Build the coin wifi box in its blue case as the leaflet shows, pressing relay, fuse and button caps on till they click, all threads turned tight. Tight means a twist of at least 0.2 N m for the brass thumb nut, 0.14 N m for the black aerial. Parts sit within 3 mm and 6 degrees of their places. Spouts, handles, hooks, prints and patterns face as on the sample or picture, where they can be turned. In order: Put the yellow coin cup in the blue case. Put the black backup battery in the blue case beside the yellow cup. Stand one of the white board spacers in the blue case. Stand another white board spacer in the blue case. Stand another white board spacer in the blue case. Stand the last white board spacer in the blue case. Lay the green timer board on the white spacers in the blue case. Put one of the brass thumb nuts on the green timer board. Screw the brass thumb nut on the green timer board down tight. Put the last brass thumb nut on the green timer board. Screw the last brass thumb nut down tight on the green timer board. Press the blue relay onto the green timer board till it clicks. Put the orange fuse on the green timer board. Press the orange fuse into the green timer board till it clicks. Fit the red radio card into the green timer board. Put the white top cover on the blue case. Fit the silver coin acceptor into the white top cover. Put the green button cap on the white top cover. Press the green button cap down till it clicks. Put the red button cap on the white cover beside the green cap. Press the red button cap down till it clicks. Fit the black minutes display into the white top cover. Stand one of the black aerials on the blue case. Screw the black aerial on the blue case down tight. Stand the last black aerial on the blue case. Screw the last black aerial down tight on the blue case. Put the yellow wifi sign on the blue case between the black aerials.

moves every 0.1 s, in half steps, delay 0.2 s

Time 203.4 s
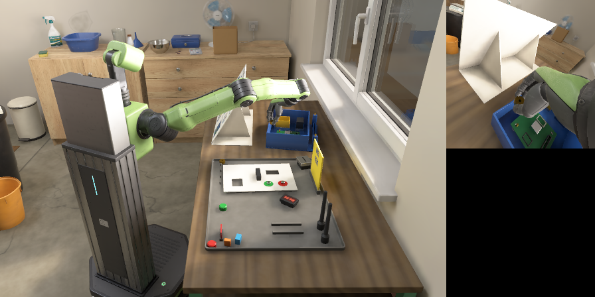C530 R554679625475597495465496594016t515530624i524561625m506563625r490543556e518623567

R502498499
hold
hold
hold
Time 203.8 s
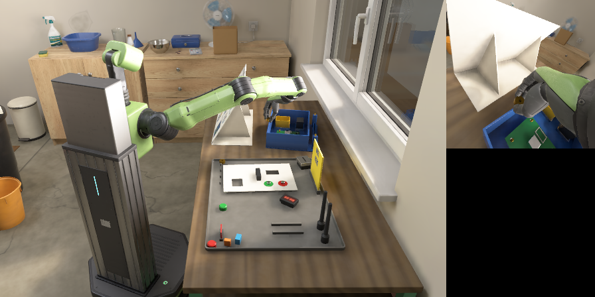C530 R552679630475597495462495593016t515530624i524561625m506563625r490543556e518624572

R500500500
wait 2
R514496489500502500500
R528496477500506500500
R539508466499508498500
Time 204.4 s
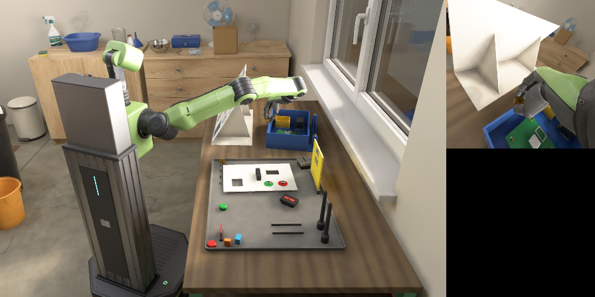C530 R552679630475597495462495593016t515530624i524561625m506563625r490543556e518624572

R543526461499510498500
R535542466499508498500
R522550476499506498500
R510546487
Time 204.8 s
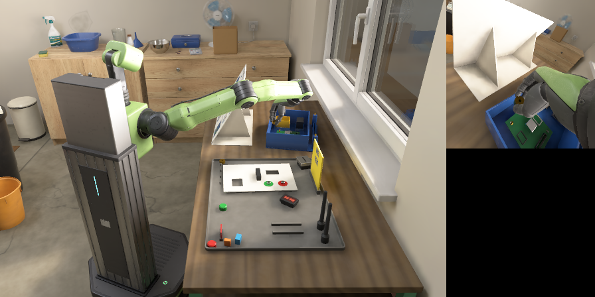C530 R560681624475597496468496595016t515530624i524561625m506563625r490543556e520628571

R502536493
R499520498
hold
hold
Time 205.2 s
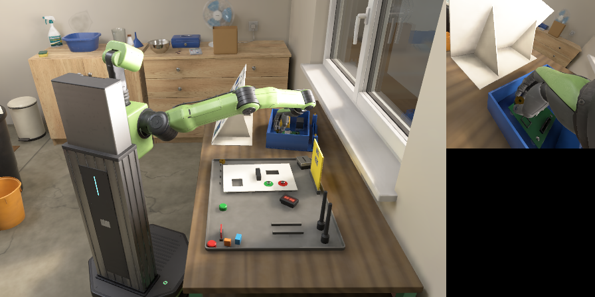C530 R563691620476597496470497595016t515530624i524561625m506563625r490543556e522632569

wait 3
R501498502
hold
hold
R500500500500500500500
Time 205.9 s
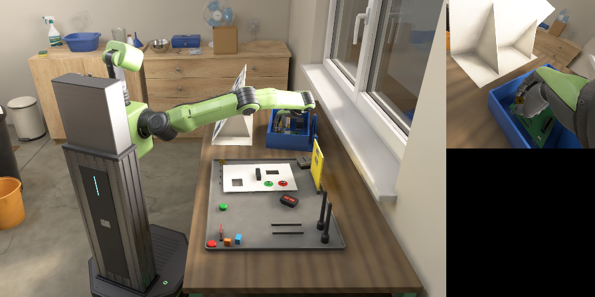C530 R562692620476597496470497595016t515530624i524561625m506563625r490543556e522632569

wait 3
Rt501518495i499493498r500501500
hold
hold
R499504498
R498510497500498500500t501518494i498492498m500490496
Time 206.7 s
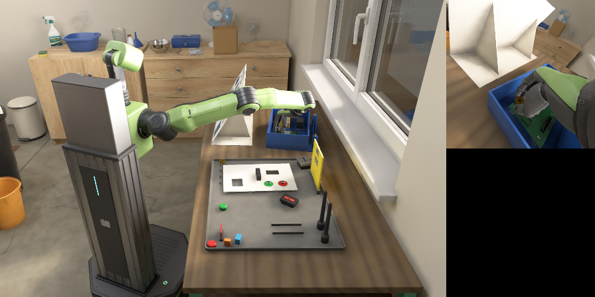C530 R563692620476597496470497595016t515530624i524561625m506563625r490543556e522632569

R498512497t501519494
R499510498i498491497
R500508500500502500500
R500508500
